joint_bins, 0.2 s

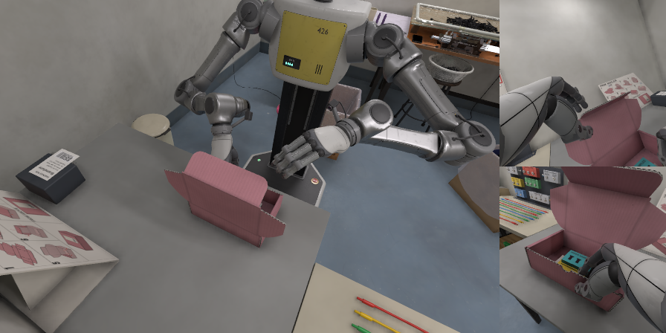R joints 32 32 -43 123 27 -77 68, 585 -39 859, -4 42 -91, 99 12 2, 2, tips 17 42 134, 25 61 135, 5 58 136, -11 56 131. L joints 42 59 -46 127 12 -39 80, 646 109 1062, 45 -54 -71, -75 21 -63, 38, tips 14 -24 134, 25 -78 136, 6 -78 135, -12 -79 131. Torso joints 673. Base. Camera 1051 182 1484, -63 -24 -74, -42 90 6

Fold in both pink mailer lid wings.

134 129 132 133 134 120 130 16 128 125 128 128 132 128 128 131 128 128 132 128 153 153 108 130 173 138 109 94 128 128 128 128 128 128 128 128 128 128 128 128 128 128 128 128
